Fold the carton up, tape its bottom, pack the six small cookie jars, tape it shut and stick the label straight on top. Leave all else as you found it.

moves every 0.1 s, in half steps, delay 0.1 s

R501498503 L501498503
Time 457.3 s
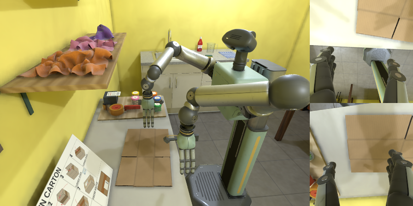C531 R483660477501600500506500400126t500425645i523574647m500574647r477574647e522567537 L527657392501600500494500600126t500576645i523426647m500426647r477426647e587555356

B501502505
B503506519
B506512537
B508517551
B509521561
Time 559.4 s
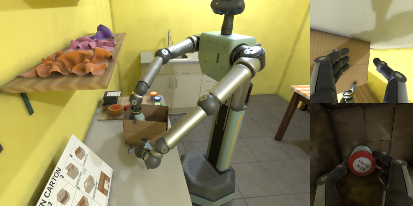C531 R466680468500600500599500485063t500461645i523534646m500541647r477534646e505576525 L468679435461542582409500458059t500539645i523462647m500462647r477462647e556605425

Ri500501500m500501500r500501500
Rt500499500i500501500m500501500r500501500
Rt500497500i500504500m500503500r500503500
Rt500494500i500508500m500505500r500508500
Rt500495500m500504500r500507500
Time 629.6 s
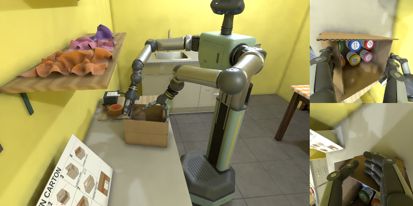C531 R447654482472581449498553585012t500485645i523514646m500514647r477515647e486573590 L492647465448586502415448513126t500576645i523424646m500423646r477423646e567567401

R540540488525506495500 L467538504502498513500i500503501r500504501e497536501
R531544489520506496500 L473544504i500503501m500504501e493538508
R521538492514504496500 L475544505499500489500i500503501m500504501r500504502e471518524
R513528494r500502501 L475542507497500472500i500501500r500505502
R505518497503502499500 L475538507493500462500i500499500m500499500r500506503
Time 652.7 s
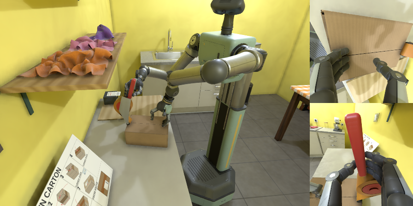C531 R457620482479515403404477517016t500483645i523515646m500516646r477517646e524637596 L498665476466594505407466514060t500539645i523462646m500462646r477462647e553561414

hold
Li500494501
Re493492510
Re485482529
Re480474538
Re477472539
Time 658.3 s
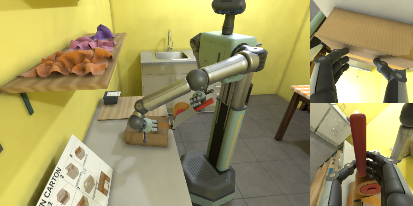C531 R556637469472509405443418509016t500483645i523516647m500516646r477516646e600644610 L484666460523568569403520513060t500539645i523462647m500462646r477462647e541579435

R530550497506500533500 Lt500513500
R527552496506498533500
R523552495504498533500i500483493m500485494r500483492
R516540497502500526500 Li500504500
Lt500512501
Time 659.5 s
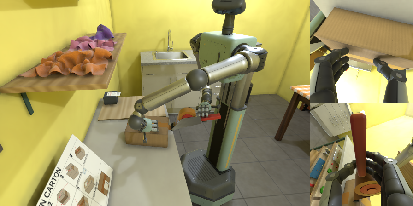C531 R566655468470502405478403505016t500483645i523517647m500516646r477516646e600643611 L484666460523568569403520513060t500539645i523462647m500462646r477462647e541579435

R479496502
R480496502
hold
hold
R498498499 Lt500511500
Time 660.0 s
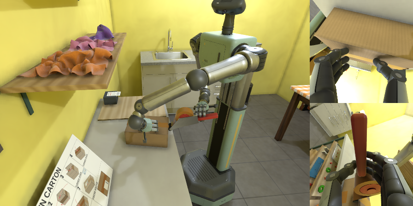C531 R562654469470502405477403505016t500483645i523517647m500516646r477515646e598644611 L484666460523568569403520513059t500539645i523462647m500462646r477462647e541579435

hold
Ri500482492r500484493 Li500505499
R494500500
hold
Li500506500
hold
Lt500510501
R498500499500500506500
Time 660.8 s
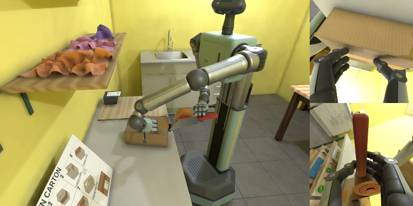C531 R562654468470502405477403505016t500483645i523517647m500516646r477515646e597644611 L484666460523568569403520513060t500539644i523462646m500462646r477462647e541579435

R500508500498502518500
R498520499497506528500
R491528501i500480491r500486494
R483528501498504508500
R483518501 Lt500509501
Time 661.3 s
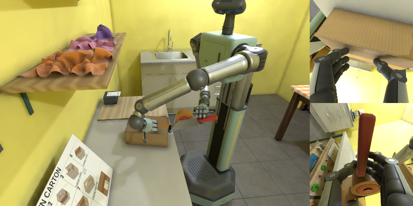C531 R562659469468497405488401507016t500483645i523520647m500516646r477513645e597644610 L484666460523569569403520513060t500540645i523462646m500462646r477462647e541579435

Ri500477490r500489495
hold
Lt500508501
R491496501501500503500 Li500505501
R483478501499500489500 Li500504501
R474458502498502474500e501498504
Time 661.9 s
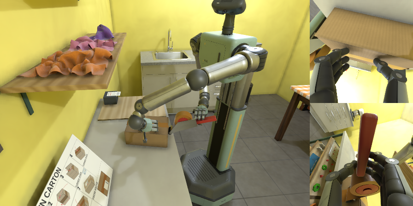C531 R561660469468497405487401508016t500483645i523520647m500517646r477513645e596645610 L484666460523569569403520513060t500540645i523462646m500462646r477462647e541579435

R467448504496502467500 Li500504500
R463448505496500467500 Lt500508501
R454446506494500467500 Lt500508501
R449450507494500467500
R445454508494500467500
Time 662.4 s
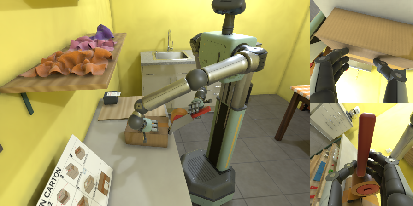C531 R552648470467504406456411511016t500483645i523520647m500516646r477513645e596645611 L484666459523569569403520513060t500539645i523462647m500462646r477462647e541579435

R443456507494500467500
R441462506496500467500
R444468505495500469500
R461482504497500484500 Lt500508500
Rt500529484i500476490r500490496
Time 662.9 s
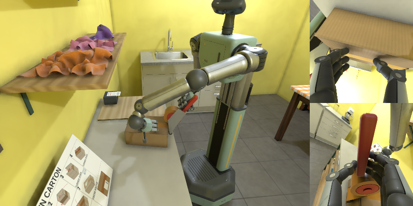C531 R539638471470511405430430514016t500483645i523520647m500516646r477513645e586647609 L484666459523569569403520513060t500539645i523462647m500462646r477462647e541579435

R496500501501502504500
hold
hold
R515484507495490488500
R525464514493478470500
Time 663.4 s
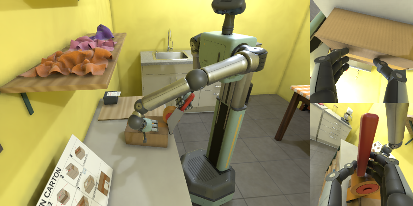C531 R535637472470512405426435515016t500483644i523520647m500517646r477514646e584648609 L484666460523569569403520513060t500539645i523462647m500462646r477462647e541579435

R503440518493476464500e408500517
R467424517495478463500e393504493
R447418521496480465500e365490490 Li500505499
R438420529498482468500e346468507 Lt500509501i500503500m500499501r500499500
R434440548500486481500e378450539 Lt500514501i500499500m500495501r500495500
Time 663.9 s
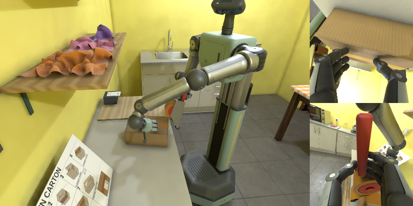C531 R532621477493513401407463502016t500483644i523518647m500517646r477515646e559647611 L484666460523569569403520513059t500539644i523462647m500462646r477462647e541579435

R434460567499490496500 Lt500516500i500497500m500495500r500494500
R440480582498494506500t500528485r500487495 Lt500518500i500497500
R444492589498498514500 L507516498t500519500i500496500
R443502587498500518500 L507508498t500520500
R438506581498502518500 L505498497t500520500i500495501
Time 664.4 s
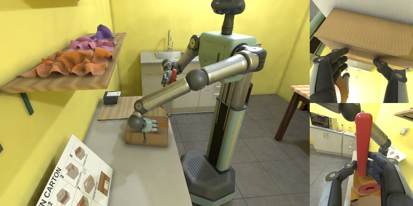C531 R517612494501514401405469494016t500483644i523518647m500517646r477515646e543631630 L484666460523569569403519513064t500539644i523461646m500457647r477456647e541579434

R431510579500500519500 L503490499t500519500
R425516577500500521500 L504484501t500513499i500499500
R426518573500500521500 L506484502t500501500
R429520570500498519500 Lt500491501
R427520569502498520500 Lt500488501
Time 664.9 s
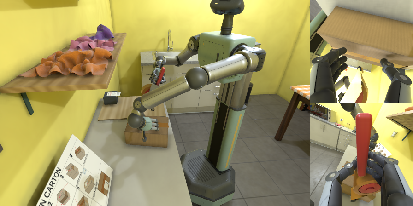C531 R498615516500514401411454494016t500483644i523518647m500517646r477515646e547618646 L484664459523569569403520512084t500558644i523456647m500456647r477456647e541575432

R425522569502500520500 Lt500490500
R423522570500500519500
R425522569500498519500
R425520569502498520500
R428520567503498518500
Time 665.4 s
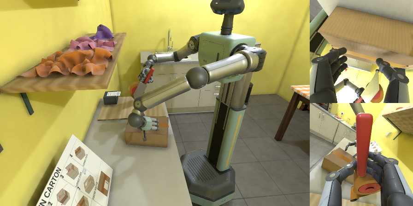C531 R475621537500514401421439492016t500483644i523518647m500517646r477515646e542609650 L484664459523569568403521512072t500546645i523456647m500456647r477456647e541575432

R425520569502498520500
R425520570502498520500
R427520569502498520500
R431520564502498520500
R440520556505498518500
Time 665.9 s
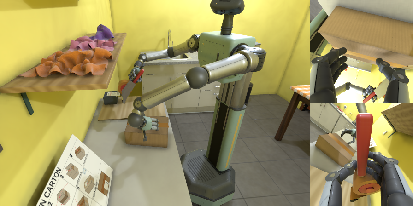C531 R453627557500515401432427489016t500483644i523518647m500517646r477515646e530599649 L484664459523569568403521512072t500546645i523456647m500456647r477456647e542575432

R450518545505498516500
R456518538505498516500
R466534529510494522500
R476556517516490530500
R484570505523486535500e435486441
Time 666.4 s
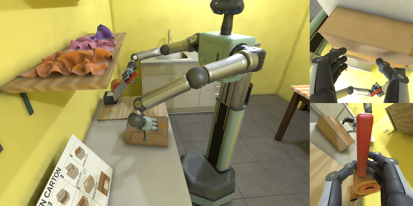C531 R439634569500518402442420486016t500483644i523518647m500517646r477515646e515592641 L484664459523569568403521512072t500546645i523456647m500456647r477456647e542575432

R494580492528484536500e448494447
R504588482531482539500e466500462
R509594480531480539500e478506470
R507580479532482538500e483506480
R505548477537484529500e490492493
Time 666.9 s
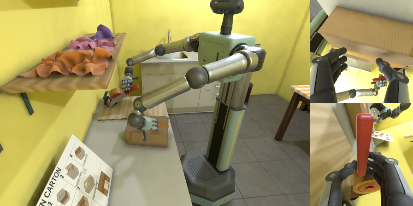C531 R436660568505544410477413456016t500483644i523518647m500517646r477515646e505590630 L484664459523569568403521512072t500546645i523456647m500456647r477456647e542575432

R504524474543488524500e490480499 L504498499
R504518474545490523500e488480498
R504520474546490521500e484482491
R503524472546492521500e480488483
R500524473546494521500e480490477
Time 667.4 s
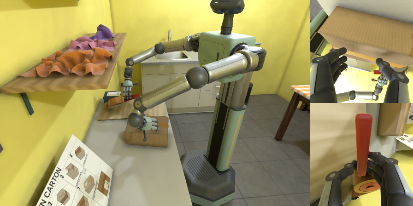C531 R437671562503576435503435424016t500483644i523518646m500517646r477516646e503586629 L484664459523569568403521512072t500546645i523456647m500456647r477456647e541575432

R502526475546496521500
R502530475546496521500t500528486i500478490m500483493
R501532477544496520500
R498534479544498520500
R497530482539500517500
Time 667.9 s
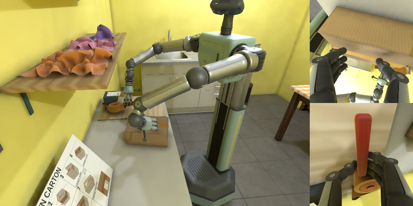C531 R436680556489596473517475405016t500483644i523518646m500517646r477516646e498585621 L484664459523569568403521512072t500546645i523456647m500456647r477456647e542575432

R498520487527500513500
R500508494513500506500
hold
R504498501500500500500
hold
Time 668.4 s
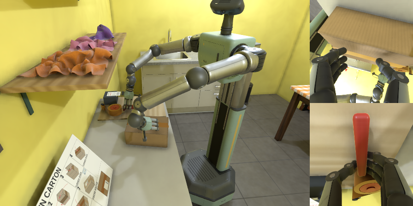C531 R435686554479598493518497402016t500483644i523517646m500516646r477515646e494587612 L484664459523569568403521512072t500546645i523456647m500456647r477456647e542575432

hold
hold
R506496500 L506498500
R511496499 L509498499
hold
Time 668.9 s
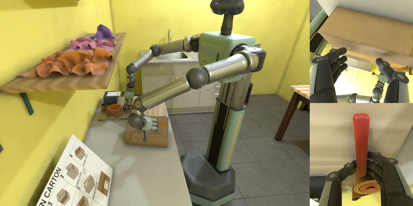C531 R435686554479598493518497402016t500483644i523517646m500516646r477515646e494587612 L484664459523569568403521512072t500546645i523456647m500456647r477456647e542575432

hold
hold
R502498501501500498500t500521491i500485494m500488496r500491498
Rt500506498i500495499m500497499r500497500
Rt500499500i500501500m500501500r500501500
hold
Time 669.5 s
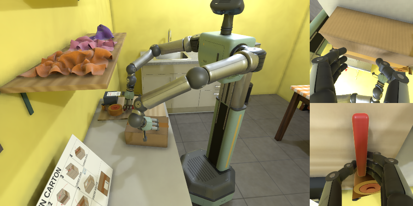C531 R436686554480598493518497402017t500482645i523517646m500517646r477516646e494587612 L484664459523569568403521512072t500546645i523456647m500456647r477456647e542575431

Ri500501500m500501500
Rt500500499i500501500m500501500r500501500
Rt500498500i500503500m500503500r500504500
Rt500493500i500507500m500507500r500508500
Rt500490500i500508500m500508500r500509500
Rt500493500i500505500
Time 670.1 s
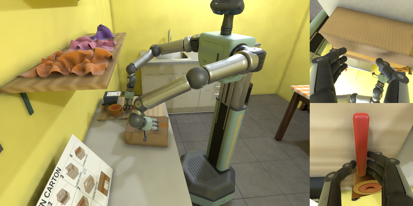C531 R436686554480598493518497402025t500478645i523522647m500521646r477520646e494587612 L484664459523569568403521512072t500546645i523456647m500456647r477456647e542575431

hold
hold
R504494499t500498500i500502500m500502500r500502500
R504480499t500496500i500504500m500504500r500504500
R503462499t500498500i500502500m500502500r500502500
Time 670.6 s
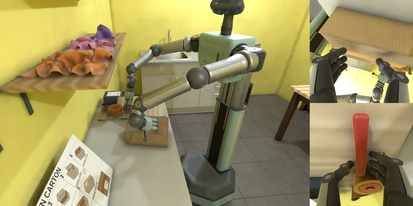C531 R436685554480598493518497402038t500471645i523527647m500527646r477527646e494587612 L484664459523569568403521512072t500546645i523456647m500456647r477456647e542575431

R503452499t500496500i500504500m500504500r500505500
R503446503496502501500t500501500i500499500m500499500r500500501e500474513
R500432521482510505500t500501500i500499500m500499500r500499500
R498428539465518510500t500501500r500498500
R497444556452522512500
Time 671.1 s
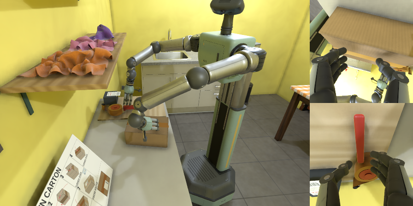C531 R435672555478597488515491402043t500469645i523530647m500529646r477530647e496581619 L484664459523569569403521512072t500546645i523456647m500456647r477456647e542575431

R495462561447524515500 L505496504
R494478565446526516500
R493486561446524516500
R492488558446524516500
R493490561446526516500
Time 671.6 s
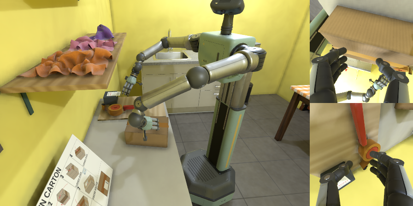C531 R432663571459579453498448415042t500469645i523529647m500529646r477529647e518578647 L484663460523569568403521512072t500546645i523456647m500456647r477456647e542575432

R494492563446526516500
R493496567446526518500
R493502569446526518500
R493506569446526518500
R492514571446524516500
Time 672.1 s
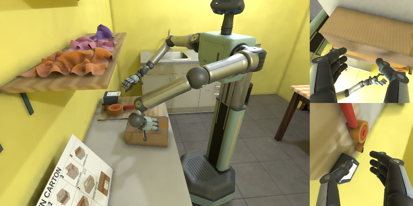C531 R429660586438546436492416447042t500469645i523529647m500529646r477529647e529578654 L485664459523569568403521512072t500546645i523456647m500456647r477456647e542575432

R490520570448524517500
R491524567450524518500e485614449
R495522555458520514500
R501512530476512509500
hold
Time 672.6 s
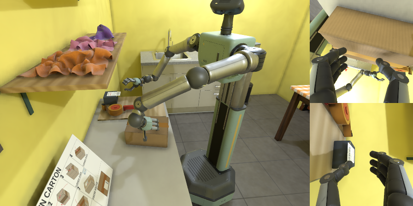C531 R425664605420506440498400493042t500469645i523529647m500529646r477529647e526601646 L484664459523569568403521512072t500546645i523456647m500456647r477456647e542575432

hold
R503498497500500500500
hold
R499504496t500502500i500498500m500498500r500498500
R490520484t500506500i500494500m500495500r500494500
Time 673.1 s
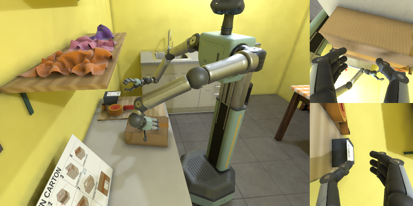C531 R425665608418500443500400500042t500469645i523529647m500529646r477529647e527604644 L484664459523569568403521512072t500546645i523456647m500456647r477456647e542575432

R481536473t500509500i500491500m500491500r500491500
R475542467498500499500t500505500i500495500m500495500r500495500
R474540469t500505500i500495500m500495500r500495500
R472528470500500500500t500502500i500499500m500499500r500499500
R473514472t500505498i500497499m500498499r500497499
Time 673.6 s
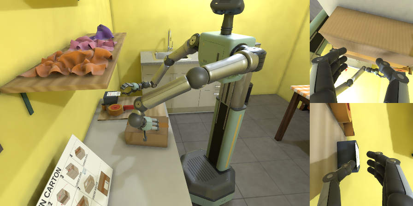C531 R419675602418500443500400501028t500476645i523521647m500522646r477522647e525616633 L484664459523569568403521512072t500546645i523456647m500456647r477456647e542575432

R476504478t500502500i500498500m500499500r500498500
R480500483t500501500i500499500r500499500
R490496491t500503499i500498500m500499500r500498500
R499496496t500501500i500499500m500499500r500499500
hold
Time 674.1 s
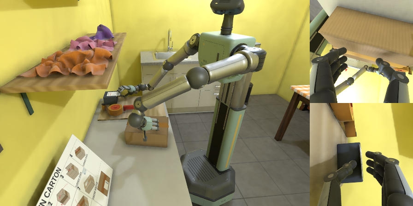C531 R413677597418500443500400501023t500479644i523519646m500520646r477519647e522622625 L484664459523569568403521512072t500546645i523456647m500456647r477456647e542575431

Rt500503500i500499500m500498500r500498500
Rt500502500i500497500m500498500r500497500
Rt500504500i500496500m500496500r500495500
Ri500496500m500496500r500495500 L504498499
Rt500503500i500496500m500496500r500495500
Rt500503500i500496500m500496500r500495500
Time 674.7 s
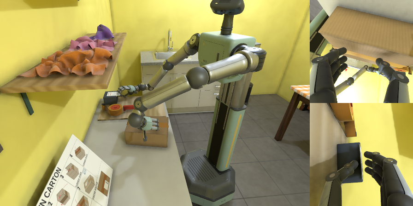C531 R413677597418500443500400501015t500483644i523515646m500516646r477514647e522622625 L484664459523569568403521512072t500546645i523456647m500456647r477456647e542575431

Rt500503500i500495500m500496500r500495500
Rt500503501i500495500m500496500r500495500
Rt500503501i500495500m500496500r500495500
Rt500504500i500495500m500496500r500495500
Rt500505500i500495500m500496500r500499500
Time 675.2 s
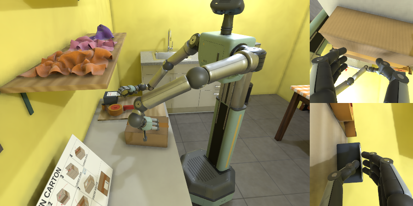C531 R413677597418500443500400501006t500487645i523509647m500510646r477508647e522621625 L484664459523569568403521512072t500546645i523456647m500456647r477456647e542575431

Rt500505500m500496500r500500499
Rt500505500i500500499m500496500
Rt500502499i500498499m500500499r500496499
Rt500504498i500496498m500499499r500494499
Ri500495498
Rt500504498i500494498m500497499
R505496497
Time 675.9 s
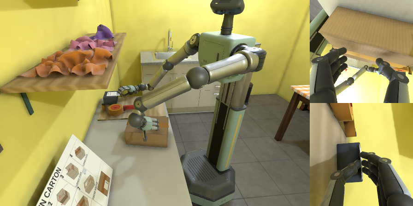C531 R413677597418500443500400501000t500492645i523506647m500507646r477506647e522621625 L484664459523569568403521512072t500546645i523456647m500456647r477456647e542575431

R513494500i500495499
R525488500e499480523
R552474502t500506497i500497499e503448556
R579462509501500498500e514424582
R588448514499502496500e519412584
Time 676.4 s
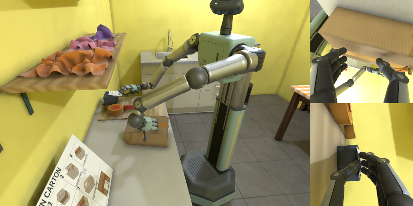C531 R420674597418500443500400500000t500492645i523503646m500506646r477503646e522615632 L484664459523569568403521512072t500546645i523456647m500456647r477456647e542575431

R589442510500502494500m500496499r500498499
R585442496498504493500
R585444479499504491500
R578458454499504489500
R568470432499504489500
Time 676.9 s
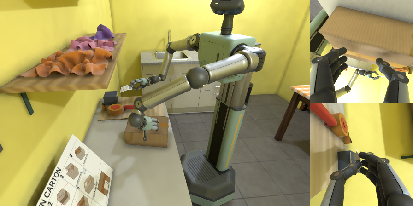C531 R443659596416506446492400500000t500492644i523503646m500507646r477501645e530590652 L484664459523569568403521512072t500546645i523456647m500456647r477456647e542575432

R563480415499504491500
R555486413499504491500i500501500m500495498
R554490410499504489500
R555490408499504489500
R556490411499504489500
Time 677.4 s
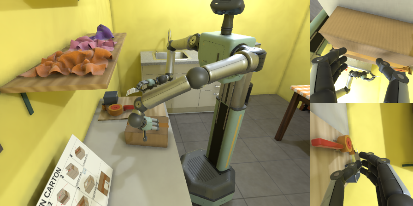C531 R459655573415514450483402501000t500492644i523504646m500507646r477501645e531587654 L484664459523569568403521512072t500546645i523456647m500456647r477456647e542575432

R557490409499504489500e481542473
R554488410501504492500t500504499i500497499
R555488408501504492500
R557492409499504489500
R557490409499504489500 Lt500501500i500499500m500499500r500499500
